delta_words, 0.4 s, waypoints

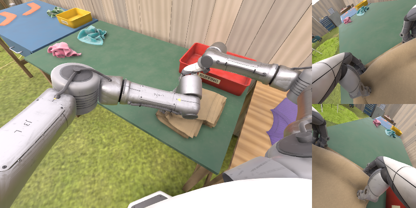R 178 578 582, 8 98 -15, -83 15 53, 40, tips 14 20 134, 25 76 136, 6 76 135, -11 75 132. L 73 578 421, 18 98 -2, 83 -16 -53, 41, tips 13 -19 134, 25 -77 136, 6 -77 135, -11 -77 131. Base. Head -20 52. Camera 629, 0 79 62, 100 0 0

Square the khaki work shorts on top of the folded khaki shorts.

R right 3 near 3 tipnear 1 tipright 2 close 15t501507500i500491500m500492500r500490500 L right 4 down 1 near 2 tipnear 1 tipright 2 close 13t501493500i500509499m500507500r500507500 B500500500 E504500
